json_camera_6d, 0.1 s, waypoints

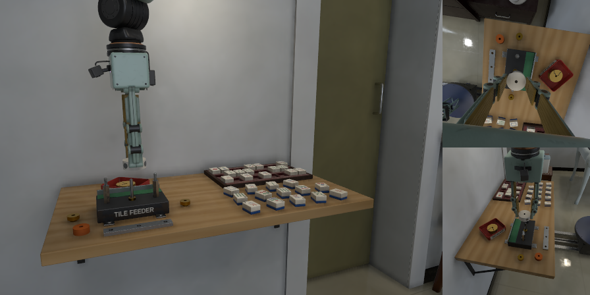R -218 18 808, 2 98 19, -36 -17 92, 55. Camera 312, 0 -98 -18
{"arm": {"position": [-0.218, 0.018, 0.808], "rotation": [-0.932, 0.083, -0.353, -0.362, -0.170, 0.917], "gripper": 0.055}}

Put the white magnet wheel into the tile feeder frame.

{"arm": {"position": [-0.225, 0.039, 0.803], "rotation": [-0.930, 0.070, -0.362, -0.368, -0.168, 0.914], "gripper": 0.048}}
